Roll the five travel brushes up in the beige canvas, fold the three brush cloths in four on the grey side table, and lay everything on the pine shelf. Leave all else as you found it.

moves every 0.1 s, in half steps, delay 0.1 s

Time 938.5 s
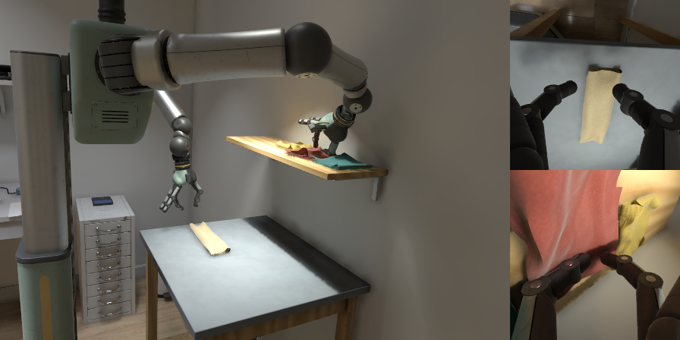C513 R554541537475569568458429557010t500486644i523602629m500514646r477603629e521481429 L444616592517598498587485547040t500530645i523400632m500472647r477400631e391497637

R498470496t500482502m500509500 Lt500492498i500499499m500512497r500499499e498506499
R495454497t500481501m500510500 L499498497t500498500i500497497m500502500r500498498
R492446495t500491500 Lt500495499i500497498m500508498e499508497
R481448492497496501500t500500499 L501500498t500501501m500497501r500496496
R469456492493492503500t500505499 Li500496496r500496496e502510497
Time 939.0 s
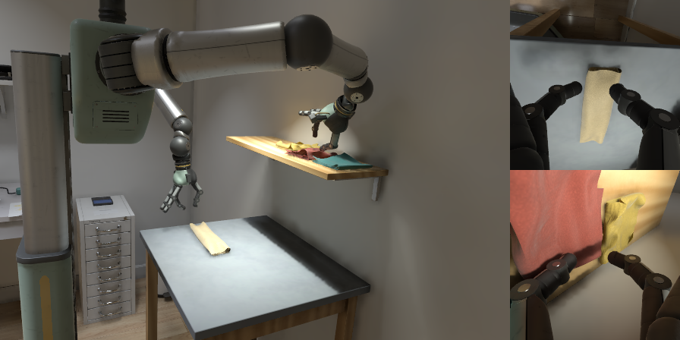C513 R553533537475569568458429557038t500468646i523602629m500523646r477603629e520477428 L444616592517598498587485547031t500526644i523401632m500477646r477401632e390498636

R456464490488486504500 Li500498498e498510499
R441468488482482505500 L500500500502500501500m500498501e501512498
R431470486481478504500t500502500 L501500498e503510499
R426476485482476502500 L501500498e503508499
R427484483483478501500 L501500498499500502500e503508499
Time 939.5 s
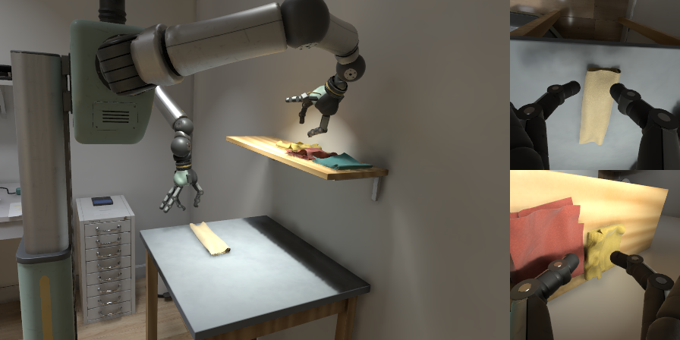C513 R540524534465576555452435559035t500472645i523602629m500525646r477603629e518466431 L445616592517599499587486546034t500527645i523397629m500475647r477400632e389500636

R429488484485480497500 Le501508498
R432494484489480495500 L501500496
R430500483493480493500 L501500496
R430504483494480491500 L504498498502500501500e503512499
R426506482494480491500 L504500498
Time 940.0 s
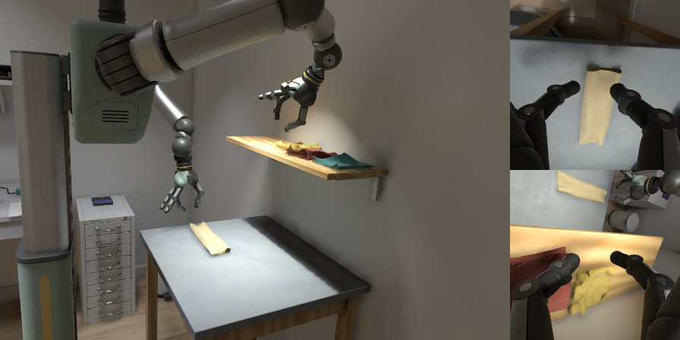C513 R521522530459583538439444556034t500473645i523602629m500525646r477603629e515459432 L445617592516599498588487547034t500527645i523397629m500475647r477400632e389502636

R423510483492480490500e492482502
R424512481492480490500 L503500499
R426516482494478491500 L503500499
R426518485494478491500 L504500498502500501500
R434518488494478491500 L502500497
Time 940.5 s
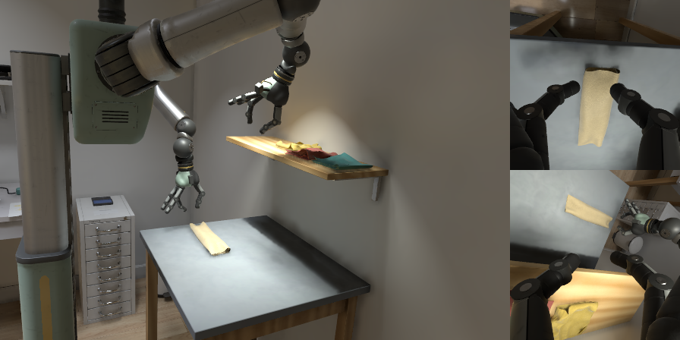C513 R501526525461589524424454547034t500473645i523602629m500525646r477603629e513455432 L446617592515599499588487546034t500527645i523397629m500475647r477400632e390504636

R440522489495478489500 L504500498
R448522492497480491500
R454524496496480492500e496488531 L502500497501500503500
R465526499496480492500 L502500497
R475530502497480491500 L504500498
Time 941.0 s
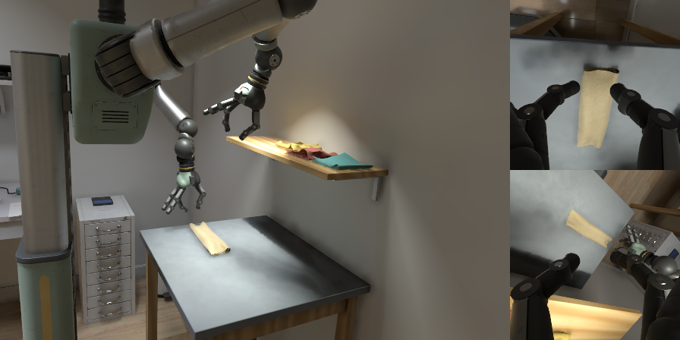C513 R486532523466593513413464533034t500473645i523602629m500525646r477603629e513453438 L447617592514599500588488546034t500527645i523397629m500475647r477400632e392504636

R481536504498480492500 L502500497
R481544504498480492500 L502500497
R481550504498480492500 L502500497501500503500
R481556504499480490500 L504502498
R482562505499480490500 L504502498
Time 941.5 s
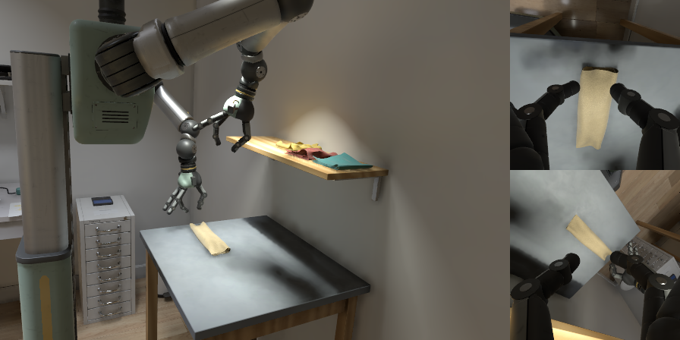C513 R481542524471596505406471518034t500473645i523602629m500525646r477603629e513453449 L448618591513599500588488546034t500527645i523397629m500475647r477400632e394504636

R482566505501480491500 L502500497
R484570506501480491500e499522552 L502500497502498501500
R484572506502480489500 L505500496
R487570506502482489500 L505500496
R487572506501482491500 L504500498501500503500
